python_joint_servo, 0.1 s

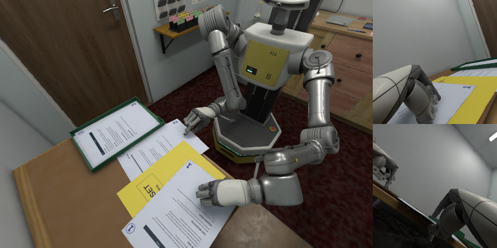R joints 123 16 -127 100 -150 92 -36, 730 -13 11, 85 -14 -50, 49 -8 87, 7, tips 16 33 134, 17 66 135, 7 47 80, -11 43 72. L joints 61 37 -21 67 88 -48 -12, 876 169 20, 27 -62 -74, -72 38 -58, 0, tips 23 -48 87, 20 -46 132, 6 -47 80, -11 -43 72. Torso joints 435. Base. Camera 1029 274 556, -46 -46 -76, -67 74 -4
right.servo_j([2.146, 0.274, -2.209, 1.744, -2.610, 1.612, -0.631])
right.gripper.move(0.007)
right.move_thumb(0.016, 0.033, 0.134)
right.move_index(0.017, 0.066, 0.135)
right.move_middle(0.007, 0.047, 0.080)
right.move_ring(-0.011, 0.043, 0.072)
left.servo_j([1.071, 0.641, -0.368, 1.171, 1.529, -0.840, -0.209])
left.gripper.move(0.000)
left.move_thumb(0.023, -0.048, 0.087)
left.move_index(0.020, -0.046, 0.132)
left.move_middle(0.006, -0.047, 0.080)
left.move_ring(-0.011, -0.043, 0.072)
torso.move(0.435)
base.move(0.000, 0.000, 0.000)

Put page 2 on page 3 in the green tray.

right.servo_j([2.145, 0.275, -2.210, 1.743, -2.611, 1.611, -0.631])
right.gripper.move(0.006)
right.move_thumb(0.016, 0.034, 0.134)
right.move_index(0.016, 0.066, 0.135)
right.move_middle(0.007, 0.047, 0.081)
right.move_ring(-0.011, 0.043, 0.071)
left.servo_j([1.069, 0.640, -0.368, 1.170, 1.529, -0.840, -0.211])
left.move_index(0.021, -0.041, 0.130)
left.move_middle(0.006, -0.047, 0.081)
